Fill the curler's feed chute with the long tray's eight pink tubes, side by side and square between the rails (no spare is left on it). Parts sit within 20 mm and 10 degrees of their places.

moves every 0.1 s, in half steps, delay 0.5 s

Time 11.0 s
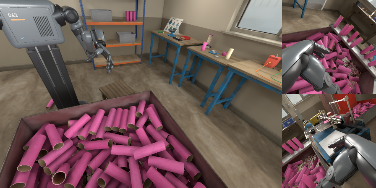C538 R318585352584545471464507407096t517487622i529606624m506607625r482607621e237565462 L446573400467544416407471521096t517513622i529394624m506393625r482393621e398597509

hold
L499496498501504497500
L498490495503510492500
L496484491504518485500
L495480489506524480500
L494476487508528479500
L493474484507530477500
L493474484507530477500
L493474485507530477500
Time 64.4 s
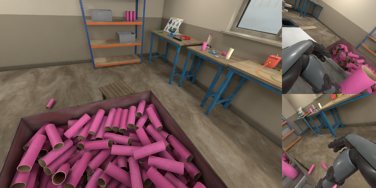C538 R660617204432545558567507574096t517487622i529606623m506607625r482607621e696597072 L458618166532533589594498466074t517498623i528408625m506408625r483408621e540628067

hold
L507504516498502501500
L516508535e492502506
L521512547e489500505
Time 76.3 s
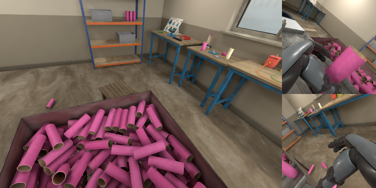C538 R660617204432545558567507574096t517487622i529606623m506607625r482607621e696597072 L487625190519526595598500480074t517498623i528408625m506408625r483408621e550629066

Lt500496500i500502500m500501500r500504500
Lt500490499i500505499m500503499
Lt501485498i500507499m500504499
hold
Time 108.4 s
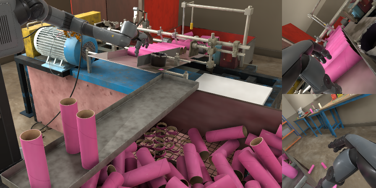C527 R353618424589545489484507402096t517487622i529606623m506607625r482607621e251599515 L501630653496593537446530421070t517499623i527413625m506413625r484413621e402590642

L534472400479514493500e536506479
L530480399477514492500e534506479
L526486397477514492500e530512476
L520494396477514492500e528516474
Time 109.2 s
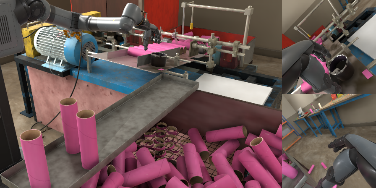C527 R353618424589545489483507402096t517487622i529606623m506607625r482607621e251598515 L515614613510599509434514426074t517499624i528409625m506408625r483408621e416592635

L498500394477516492500e514520474
L492504394477514492500e510520475
L486506393477514492500e506526473
L482508394475514490500e502530472
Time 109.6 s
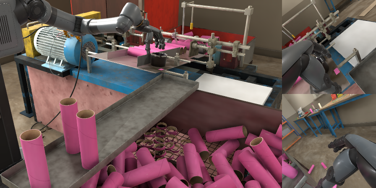C527 R353618424589545489483507402096t517487622i529606623m506607625r482607621e251599515 L517614589516598491427505431074t517499624i528409625m506408625r483408621e421597628

L478508395475514490500e498530473
L473508397477516492500
L467508398477516492500
L463508399475516492500
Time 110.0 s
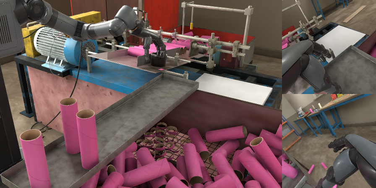C527 R353618424589545489483507402096t517487622i529606623m506607625r482607621e251598515 L516614565519594473420499440074t517499624i528409625m506408625r483408621e424601622

L458510403475514492500e486530476
L454510404475514492500e485528477
L450510405477516490500e481530477
L446508407477516490500e476532474
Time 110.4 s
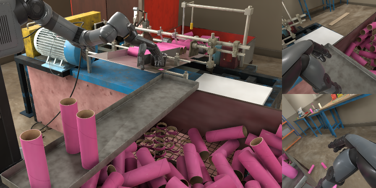C527 R353618424589545489483507402096t517487622i529606623m506607625r482607621e251599515 L510616542521586454414494450074t517499624i528409625m506408625r483408621e423608616

L441510408475514492500e472532473
L437510411475514492500e469532477
L432510417475516492500e465530478
L429510420475516492500e459530477
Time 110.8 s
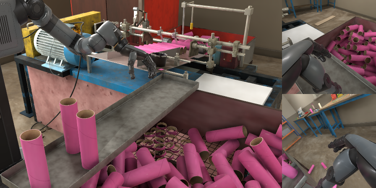C527 R353618424589545489483507402096t517487622i529606623m506607625r482607621e251599515 L500617520520576438408492461074t517499624i528409625m506408625r483408621e420615610

L425512422475516492500e455530477
L421512425475516492500e451528476
L418512429475516492500e447528478
L415510432475516490500e441524477
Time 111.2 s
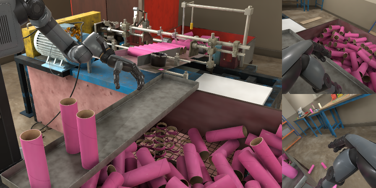C527 R353618424589545489484507402096t517487622i529606623m506607625r482607621e251599515 L486619501517562423404492473074t517499624i528409625m506408625r483408621e413621605

L414510438477516490500e437522478
L414510442477514492500e433518477
L422512452479512495500
L442508467484510496500
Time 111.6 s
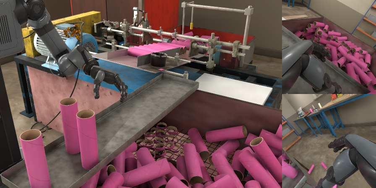C527 R353618424589545489484507402096t517487622i529606623m506607625r482607621e251599515 L468620484510546412401494485074t517499624i528409625m506408625r483408621e403628600

L467504481490508496500
L487502492
hold
hold
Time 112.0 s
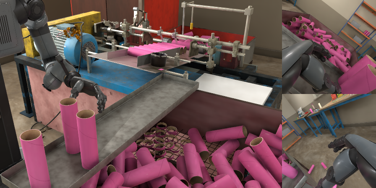C527 R353618424589545489484507402096t517487622i529606623m506607625r482607621e251598515 L450622471503530405400498496074t517499624i528409625m506408625r483408621e389632595

hold
L501504482
L502508464e505508464
L501510452e518506460
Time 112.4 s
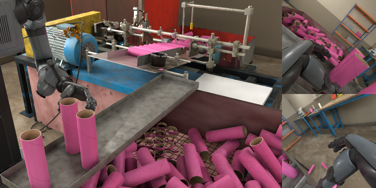C527 R353618424589545489484507402096t517487622i529606623m506607625r482607621e251598515 L445622469500526403400500500074t517499624i528409625m506408625r483408621e384632593

L500512447e532502462
L502512450e538500465
L503512456t500499500i500501500m500503500r500502500e537500471
L501510466t500493500i499506500m500508500r501508500e530498478
L499506478t500490500i499510500m500512500r501511500e523496485
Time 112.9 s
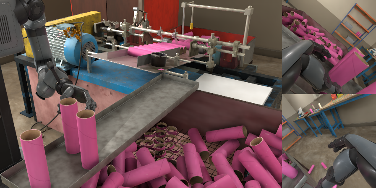C527 R353618424589545489484507402096t517487622i529606623m506607625r482607621e251598515 L446623464500526403400500500074t517499624i528409625m506408625r483408621e386633588

L500502490t500490500i499510500m500511500r501511500e511498494
Lt500491500i499508500m500505500r500505500e504500499
Lt500498500m500503500r500504500
Lt500502500i500505500m500505500r500505500
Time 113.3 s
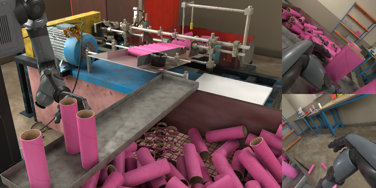C527 R353618424589545489483507402096t517487622i529606623m506607625r482607621e251599515 L446626453500526403400500500072t517498624i528409625m506410625r483409621e393633581

Li499506500m500501500
Li499507500r500505500
Li500504500r500505500
Lt500493499i500503499m500503499r501506500
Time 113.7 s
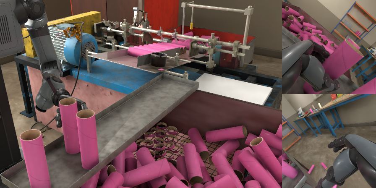C527 R353618424589545489483507402096t517487622i529606623m506607625r482607621e251599515 L446626451500526403400500500050t517487624i526421625m506420625r484420621e395633580

Lt501486499i500505499m500506499r500504500
Lt501481498i499508498m500507499
Lm500504499r500504499
Lt501482498i499511498m500505499
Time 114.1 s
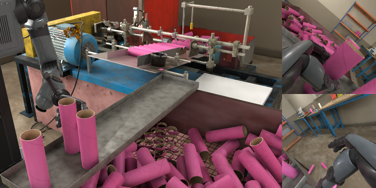C527 R353618424589545489484507402096t517487622i529606623m506607625r482607621e251599515 L446626451500526403400500500051t517491624i526426625m506422625r485426621e395633580

Li499510498
hold
L500498500t500482498r500503499
L501482504
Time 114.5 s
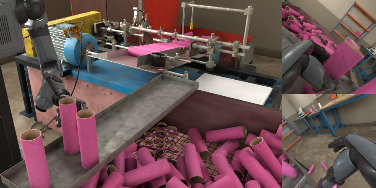C527 R353618424589545489484507402096t517487622i529606623m506607625r482607621e251599515 L446626451500526403400500500046t517489624i526427625m506426624r485427622e395633580

L504462513500498500500
L515448523502496500500e530492513
L530444531508496503500
L552450542513494506500
L571462551517490507500
L578472559519488507500e553478522
